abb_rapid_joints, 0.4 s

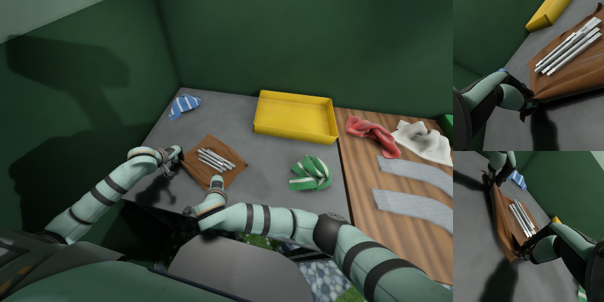R joints 46 2 -80 98 29 -117 124, 344 126 811, 20 3 -98, 97 15 21, 0, tips 12 34 104, 18 43 106, 4 32 102. L joints -1 44 -10 119 43 -65 41, 424 308 811, 13 -2 -99, -98 13 -13, 0, tips 13 -33 105, 19 -42 106, 3 -39 104. Torso joints 264. Base. Head 14 49. Camera 120 22 1381, 56 16 -81, 25 -97 -2
T_ROB_R: MoveAbsJ [46.4,2.0,-79.9,98.3,29.0,-116.9,123.8], vmax, fine, tool0;
T_ROB_R: g_MoveTo 0.0;
T_ROB_R: Set_thumb [12.0,33.6,104.2];
T_ROB_R: Set_index [18.4,42.8,105.7];
T_ROB_R: Set_middle [4.1,32.2,102.1];
T_ROB_L: MoveAbsJ [-1.1,43.7,-10.4,118.8,42.8,-65.1,40.6], vmax, fine, tool0;
T_ROB_L: g_MoveTo 0.0;
T_ROB_L: Set_thumb [12.8,-33.0,105.3];
T_ROB_L: Set_index [18.6,-42.4,105.6];
T_ROB_L: Set_middle [2.6,-39.0,103.9];
Set_torso [264.4];
Set_base [0.0,0.0,0.0];
Set_head [14.3,48.6];

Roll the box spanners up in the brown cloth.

T_ROB_R: MoveAbsJ [45.9,4.1,-80.9,100.9,28.6,-116.1,123.1], vmax, fine, tool0;
T_ROB_R: Set_thumb [17.1,66.5,84.8];
T_ROB_R: Set_index [14.7,18.3,91.9];
T_ROB_R: Set_middle [5.1,27.3,98.7];
T_ROB_L: MoveAbsJ [-4.7,42.3,-9.9,122.2,39.9,-66.0,42.7], vmax, fine, tool0;
T_ROB_L: Set_thumb [18.2,-70.0,83.5];
T_ROB_L: Set_index [14.3,-18.3,91.6];
T_ROB_L: Set_middle [4.7,-30.6,98.8];
Set_base [-0.2,0.0,0.0];
Set_head [14.2,48.6];
